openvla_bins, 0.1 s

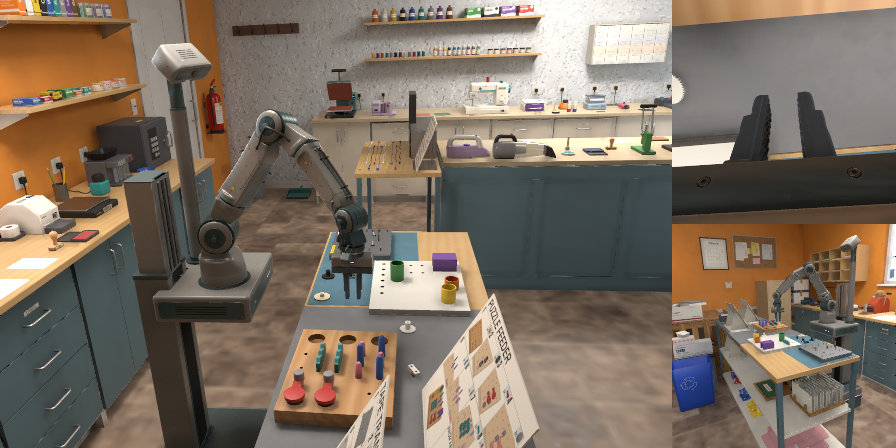R 48 196 1494, 3 94 34, -99 -1 13, 20. Base. Camera 814, -4 -94 -34

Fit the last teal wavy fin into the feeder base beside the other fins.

136 122 144 128 128 128 47 128 128 128
